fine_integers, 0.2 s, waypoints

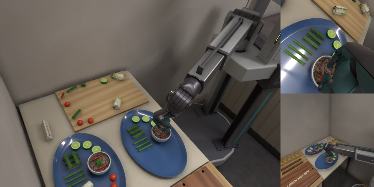R 580 370 88, -10 33 -94, 30 -89 -34, 1, tips 18 33 104, 18 62 105, 6 36 86, -8 32 78, -18 32 70. Base. Camera 897 888 879, -25 -67 -70, -96 26 9
57980,37003,8790,-27604,-4442,688,117,1751,3311,10416,1838,6247,10484,628,3609,8644,-837,3174,7793,-1829,3194,7024,0,0,0

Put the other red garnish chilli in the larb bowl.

58312,36966,8602,-27593,-4432,732,67,1749,3323,10413,1818,6177,10479,643,3573,8633,-837,3170,7749,-1803,3218,7066,4189,-263,0
